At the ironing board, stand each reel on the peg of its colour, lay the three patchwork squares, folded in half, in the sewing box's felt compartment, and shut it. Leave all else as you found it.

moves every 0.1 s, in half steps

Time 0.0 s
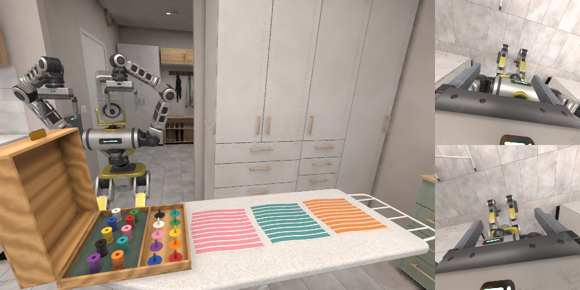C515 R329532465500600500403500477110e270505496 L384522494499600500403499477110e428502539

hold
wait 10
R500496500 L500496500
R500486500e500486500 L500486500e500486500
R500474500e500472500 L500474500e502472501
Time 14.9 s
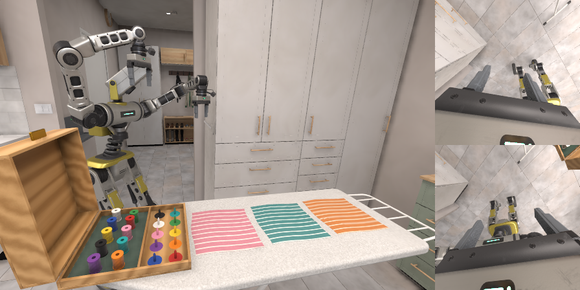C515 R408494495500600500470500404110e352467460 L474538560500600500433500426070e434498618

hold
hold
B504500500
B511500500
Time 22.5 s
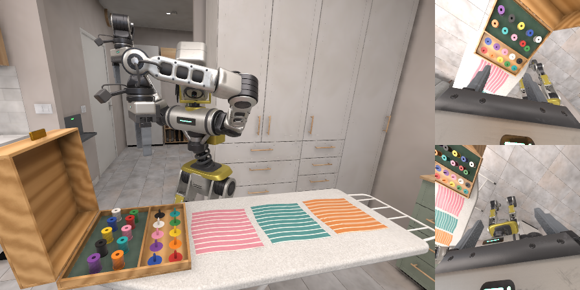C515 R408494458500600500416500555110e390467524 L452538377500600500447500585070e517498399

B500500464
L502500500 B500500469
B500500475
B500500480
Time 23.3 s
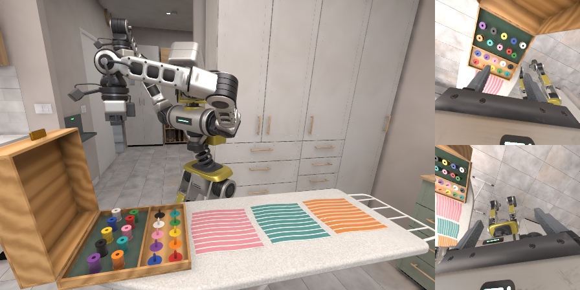C515 R401494469500600500425500566110e393467535 L434538382500600500460500592070e503498395

hold
hold
L501516506500486500476
L503532510500470500500
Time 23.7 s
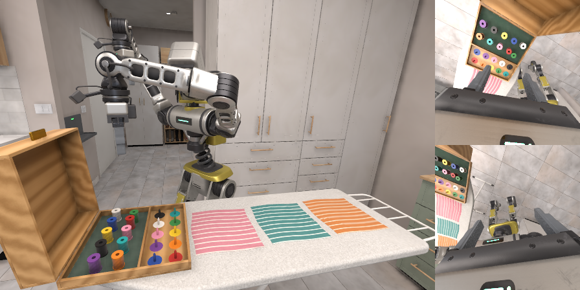C515 R401494469500600500425500566110e393467535 L434540382500600500456500590069e504498395

L503538510500464500500
L504538512500464500500
L502538512500464500500
L504538512500466500500
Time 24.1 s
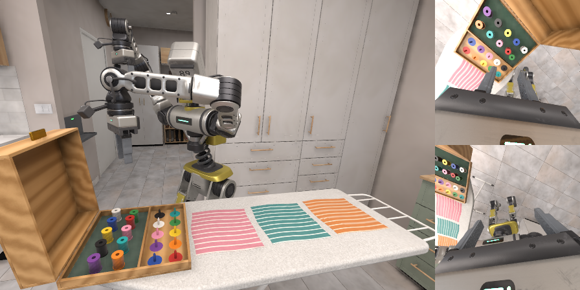C515 R401494469500600500425500566110e393467535 L435548385500600500433500574046e506501394

L504538512500466500500e508502499
L504536512500464500500
L502536512500464500500
L504538512500466502500
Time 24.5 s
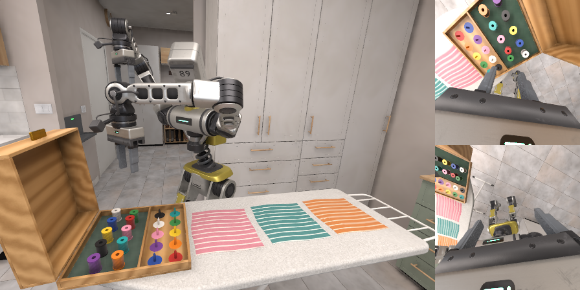C515 R401494469500600500425500566110e393468535 L435557388501600500414501551046e507502393

L503538510500466502500
L503536510500464500500
L502538512500464500500
L502538512500466500500e500502498
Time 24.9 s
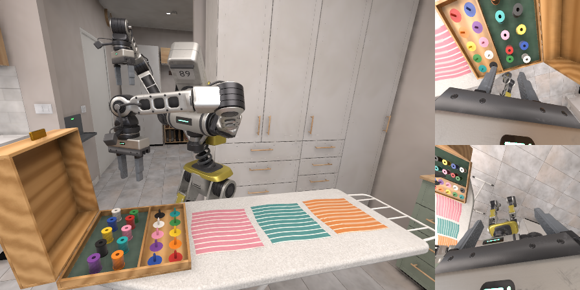C515 R401494469500600500425500566110e393468535 L436566390500600500404500526046e508504392

L504536512500466500500
L504536512500466500500
L504538512500464500500
L503534510500466500500
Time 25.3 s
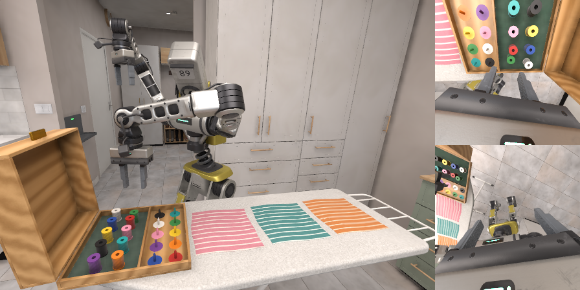C515 R401494469500600500425500566110e393467535 L437573392500600500400500503046e507505392

L501520506500480500500
L500508502
hold
hold
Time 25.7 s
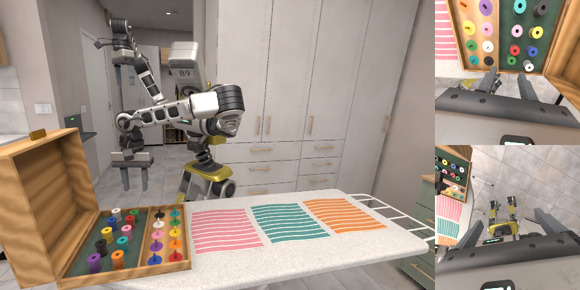C515 R401494469500600500425500566110e393467535 L437576393500600500400500494046e507506391

L496520499502500500492
L492542497e487514496
L491552495500502502500e483516496
L489552495
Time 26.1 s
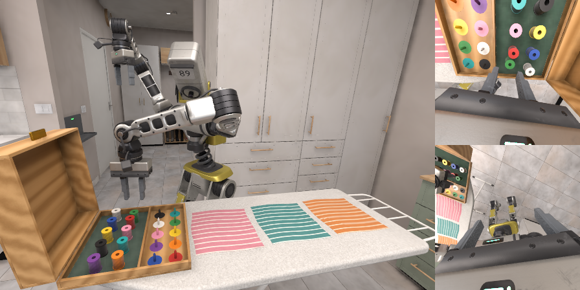C515 R401494469500600500425500566110e393467535 L435585392500600500400500495038e505508390

L491550495
L492548497
L494540499
L498530498
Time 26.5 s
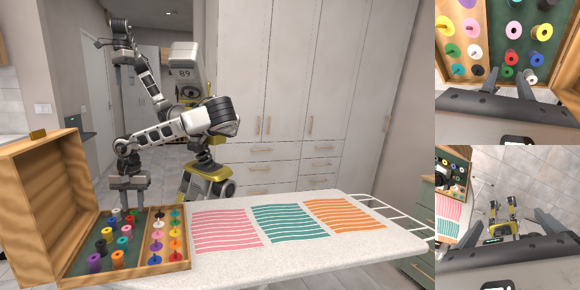C515 R401494469500600500425500566110e393467535 L434594392500600500400500495038e501513389

L500524500
L502524500
L500524500
L500524500
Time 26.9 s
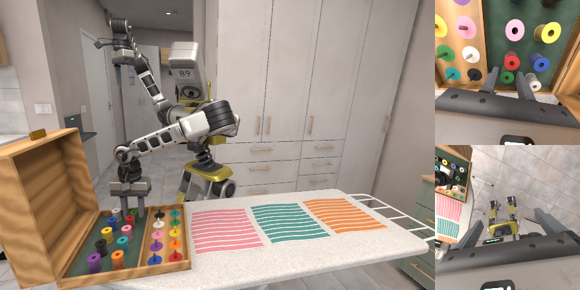C515 R401494469500600500425500566110e393467535 L434599392500600500400500495038e500516389

hold
L500504500
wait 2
L500500500500500500482
hold
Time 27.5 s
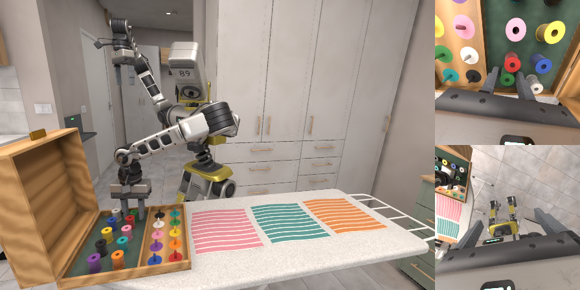C515 R401494469500600500425500566110e393467535 L434601392500600500400500495038e500517389

hold
hold
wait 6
L500482500
L500464500e505476505
